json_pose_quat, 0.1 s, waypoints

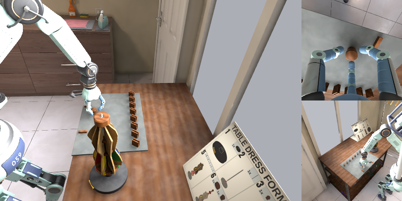R 319 284 38, -1 0 -100, 16 99 0, 45, tips 0 -31 147, 26 15 147, -27 15 146. Base. Camera 554 -508 717, 8 79 -61, 100 -4 7
{"arm": {"position": [0.319, 0.284, 0.038], "rotation": [0.003, -0.082, -0.997, 0.000], "gripper": 0.045, "thumb": [0.000, -0.031, 0.147], "index": [0.026, 0.015, 0.147], "middle": [-0.027, 0.015, 0.146]}, "base": [0.000, 0.000, 0.000]}

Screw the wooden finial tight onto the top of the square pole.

{"arm": {"position": [0.319, 0.283, 0.038], "rotation": [0.003, -0.083, -0.997, 0.000], "gripper": 0.031, "thumb": [0.000, -0.028, 0.146], "index": [0.022, 0.012, 0.146], "middle": [-0.023, 0.013, 0.145]}, "base": [0.001, 0.000, 0.000]}
